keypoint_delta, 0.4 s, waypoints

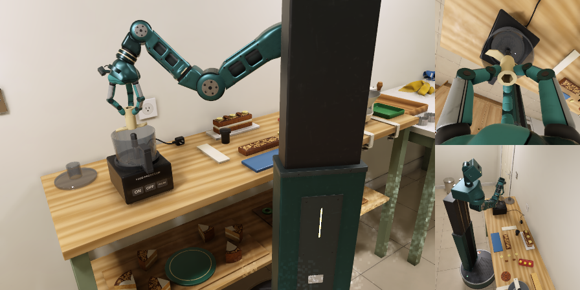R -301 334 1052, -2 100 0, 84 2 55, 24, tips 0 -21 150, 17 10 150, -17 10 150. Base. Camera 619, -2 41 91, 100 5 0

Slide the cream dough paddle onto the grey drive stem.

R497550501518500503491500490t500525485i467482473m531485480 B500500500
